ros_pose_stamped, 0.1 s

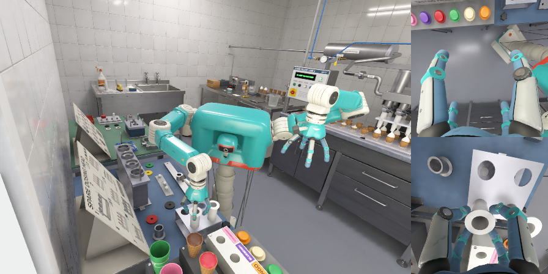R 524 -29 148, 0 0 -100, -23 97 0, 49, tips 0 -30 124, 32 0 123, 0 32 124, -31 0 124. L 390 323 417, 0 0 -100, 0 -100 0, 126, tips 0 73 123, 73 0 123, 0 -73 123, -73 0 123. Base. Camera 1127 143 736, -89 -23 -39, -29 95 8
right_pose: {position: {x: 0.5243, y: -0.0291, z: 0.1475}, orientation: {x: -0.116, y: 0.993, z: 0.001, w: 0.003}}
right_gripper: {position: 0.0486}
right_thumb: {thumb_x: 0.0000, thumb_y: -0.0300, thumb_z: 0.1237}
right_index: {index_x: 0.0315, index_y: 0.0000, index_z: 0.1234}
right_middle: {middle_x: 0.0000, middle_y: 0.0321, middle_z: 0.1237}
right_ring: {ring_x: -0.0307, ring_y: 0.0000, ring_z: 0.1236}
left_pose: {position: {x: 0.3903, y: 0.3229, z: 0.4175}, orientation: {x: 1.000, y: 0.000, z: -0.001, w: 0.000}}
left_gripper: {position: 0.1261}
left_thumb: {thumb_x: 0.0000, thumb_y: 0.0727, thumb_z: 0.1231}
left_index: {index_x: 0.0728, index_y: 0.0000, index_z: 0.1231}
left_middle: {middle_x: 0.0000, middle_y: -0.0728, middle_z: 0.1231}
left_ring: {ring_x: -0.0728, ring_y: 0.0000, ring_z: 0.1231}
base: {forward: 0.0000, left: 0.0000, turn_left: 0.000}

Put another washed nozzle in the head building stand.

right_pose: {position: {x: 0.5246, y: -0.0291, z: 0.1479}, orientation: {x: -0.116, y: 0.993, z: 0.001, w: 0.003}}
right_gripper: {position: 0.0353}
right_thumb: {thumb_x: 0.0000, thumb_y: -0.0210, thumb_z: 0.1207}
right_index: {index_x: 0.0205, index_y: 0.0000, index_z: 0.1194}
right_middle: {middle_x: 0.0000, middle_y: 0.0201, middle_z: 0.1197}
right_ring: {ring_x: -0.0197, ring_y: 0.0000, ring_z: 0.1196}
left_pose: {position: {x: 0.3901, y: 0.3228, z: 0.4175}, orientation: {x: 1.000, y: 0.000, z: -0.001, w: 0.000}}
base: {forward: -0.0001, left: 0.0000, turn_left: 0.000}
